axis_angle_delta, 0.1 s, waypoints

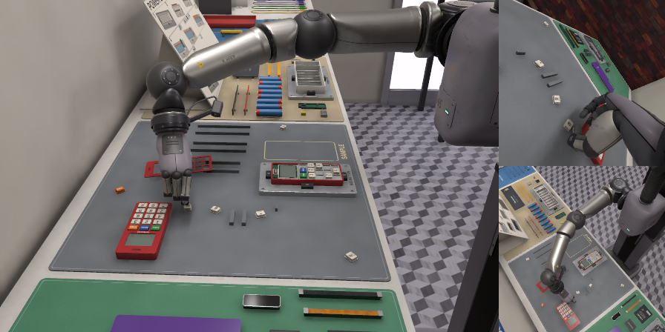R 569 107 21, 0 0 -100, -20 98 0, 6, tips 14 26 90, 15 53 92, 6 36 62, -8 34 55. Base. Camera 417 764 473, 5 -86 -50, -100 -6 -1

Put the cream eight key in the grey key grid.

position: 0.0 0.0 0.1; gripper: 0.6; thumb: 0.0 -0.1 0.1; index: 0.0 0.0 0.0; middle: 0.0 0.0 -0.1; ring: 0.0 0.0 0.0
base: 0.0 0.0 0.0
